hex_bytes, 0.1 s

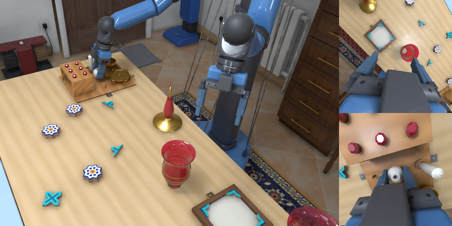R -263 798 1198, -22 97 -13, -48 0 87, 41. L 167 529 630, -10 94 -33, -96 0 28, 94. Base. Camera 843, 5 64 76, 100 -7 0

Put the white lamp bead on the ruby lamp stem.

7F075674381E8027929CA800800800800800800000800800800
